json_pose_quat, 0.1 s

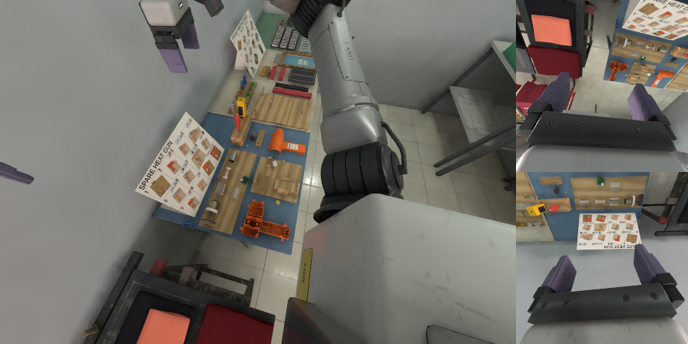R 456 -434 1483, -2 3 -100, -17 98 4, 94. L 505 -21 1521, 0 0 -100, 0 -100 0, 94. Base. Head -75 63. Camera 176 -61 1717, 12 -44 -89, -97 -26 0
{"right": {"position": [0.456, -0.434, 1.483], "rotation": [0.008, 0.085, -0.996, -0.017], "gripper": 0.094}, "left": {"position": [0.505, -0.021, 1.521], "rotation": [0.000, -1.000, 0.000, 0.000], "gripper": 0.094}, "base": [0.000, 0.000, 0.000], "head": [-1.309, 1.096]}

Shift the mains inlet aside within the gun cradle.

{"right": {"position": [0.466, -0.428, 1.463], "rotation": [0.006, 0.107, -0.994, -0.027]}, "head": [-1.306, 1.095]}
